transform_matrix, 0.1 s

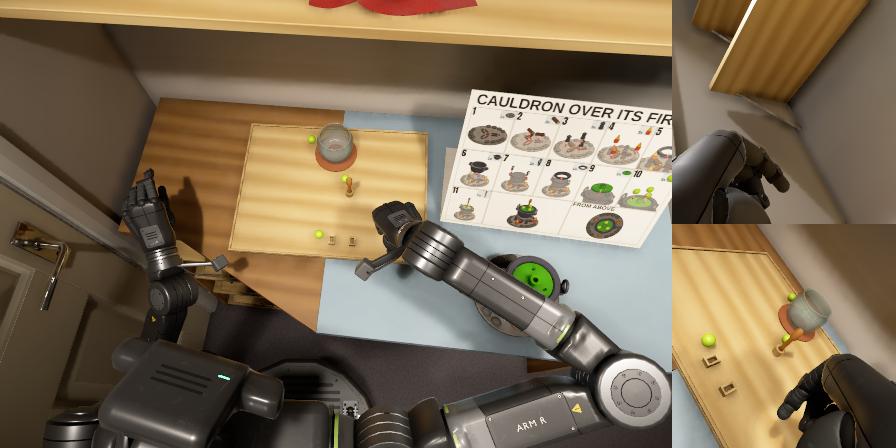R 419 -240 101, -1 0 -100, 92 38 -1, 17, tips 15 25 124, 15 69 125, 6 44 74, -10 40 66, -21 39 60. L 521 213 154, 94 26 -24, -23 -9 -97, 22, tips 15 -21 124, 15 -72 125, 7 -43 74, -10 -40 66, -22 -39 60. Base. Camera 120 -179 927, 37 4 -93, 1 -100 -4
right matrix: -0.383 0.924 -0.014 0.419 0.924 0.383 -0.001 -0.240 0.004 -0.013 -1.000 0.101; gripper: 0.017; thumb: 0.015 0.025 0.124; index: 0.015 0.069 0.125; middle: 0.006 0.044 0.074; ring: -0.010 0.040 0.066; little: -0.021 0.039 0.060
left matrix: 0.271 -0.227 0.935 0.521 -0.962 -0.092 0.257 0.213 0.027 -0.970 -0.243 0.154; gripper: 0.022; thumb: 0.015 -0.021 0.124; index: 0.015 -0.072 0.125; middle: 0.007 -0.043 0.074; ring: -0.010 -0.040 0.066; little: -0.022 -0.039 0.060
base: 0.000 0.000 0.000

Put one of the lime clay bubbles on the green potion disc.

right matrix: -0.382 0.924 -0.008 0.435 0.924 0.382 0.002 -0.192 0.005 -0.007 -1.000 0.085; index: 0.015 0.069 0.126; middle: 0.006 0.044 0.075; ring: -0.010 0.041 0.066
left matrix: 0.270 -0.228 0.935 0.521 -0.962 -0.092 0.256 0.213 0.028 -0.969 -0.245 0.154; thumb: 0.015 -0.022 0.124; ring: -0.010 -0.040 0.065; little: -0.021 -0.039 0.059
